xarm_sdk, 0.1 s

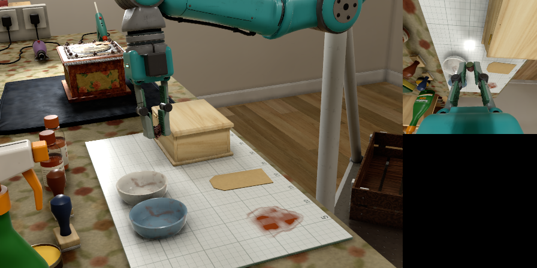R 938 -433 93, 14 14 -98, -77 64 -2, 16. Camera 1610 -18 401, -83 -41 -38, -43 90 -4
arm.set_servo_cartesian([937.8, -433.0, 93.4, -178.9, 11.1, -129.3])
arm.set_gripper_position(146)

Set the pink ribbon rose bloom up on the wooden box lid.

arm.set_servo_cartesian([916.9, -434.6, 114.4, -178.9, 21.1, -129.8])
arm.set_gripper_position(106)
